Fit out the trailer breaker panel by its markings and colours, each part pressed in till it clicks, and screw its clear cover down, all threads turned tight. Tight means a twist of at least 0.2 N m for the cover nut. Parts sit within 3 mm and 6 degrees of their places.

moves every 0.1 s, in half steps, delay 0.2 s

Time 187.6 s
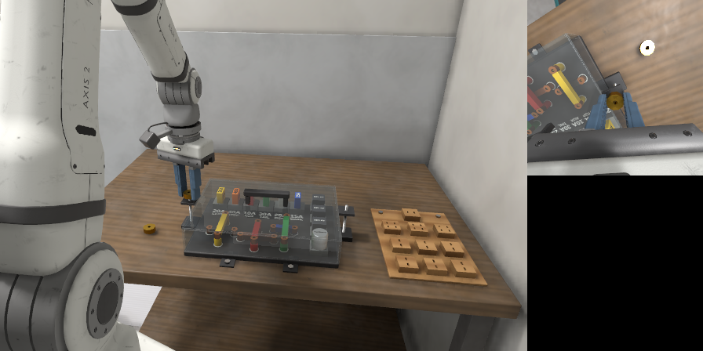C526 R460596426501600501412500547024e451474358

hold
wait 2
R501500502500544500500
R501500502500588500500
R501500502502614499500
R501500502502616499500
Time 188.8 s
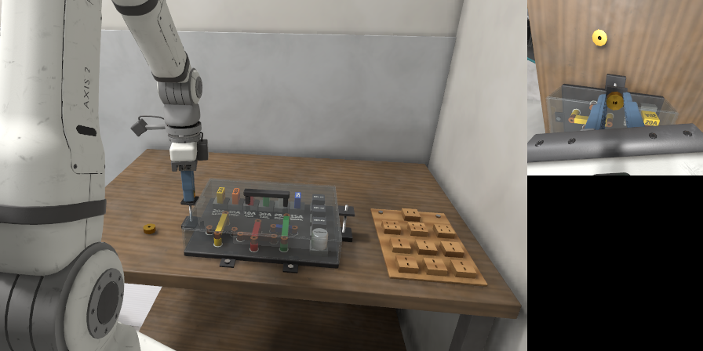C526 R460596426500600500499500600024e451474358

R501500502502618499500
R501500502502618499500
R501500502501616497500
R501500502501616497500
R501500502501616497500
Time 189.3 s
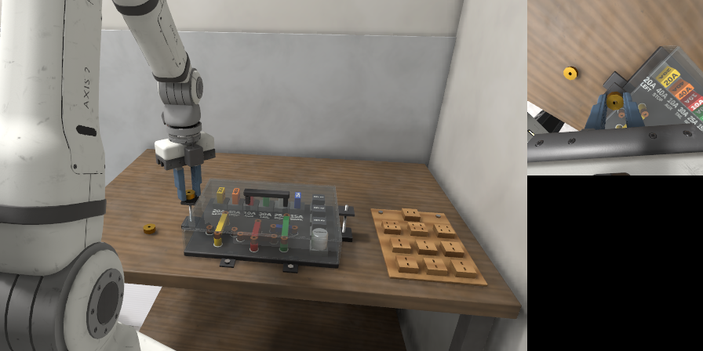C526 R460596425500600500584500554024e451474358

R502500503502616499500
R502500503502616499500
R502500503501616497500
R502500503501616497500
R502500503501616497500
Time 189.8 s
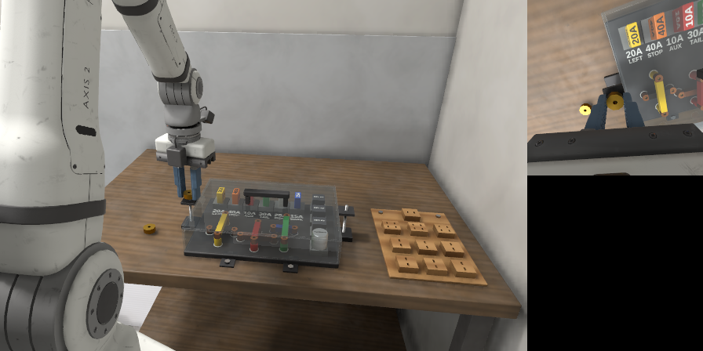C526 R460596425500600500595500467024e451474358

R502500503501616497500
R502500503501616497500
R502500503501616497500
R503500501502616499500
R503500501502616499500
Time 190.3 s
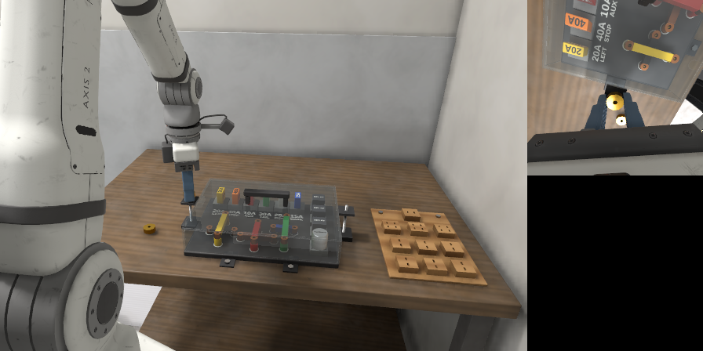C526 R460596426500600501514501401024e451474358

R503500501502616499500
R503500501502616499500
R503500501501616497500
R503500501501610497510
R503500501501572497509
